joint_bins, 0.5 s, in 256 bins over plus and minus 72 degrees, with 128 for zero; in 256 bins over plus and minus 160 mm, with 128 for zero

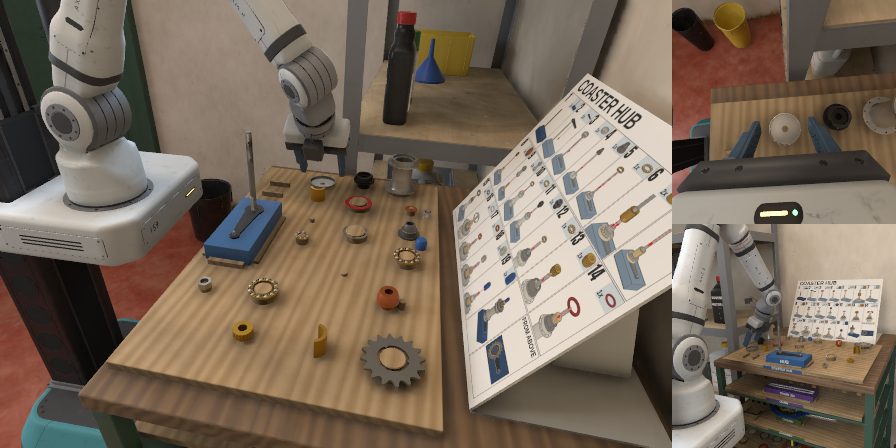R joints 6 19 123 42 49 55, 487 71 910, 2 50 -86, 100 -4 1, 67. Torso joints 431. Camera 618 -668 1241, -11 84 -52, 99 16 4

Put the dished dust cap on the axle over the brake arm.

128 132 129 131 124 123 155 128
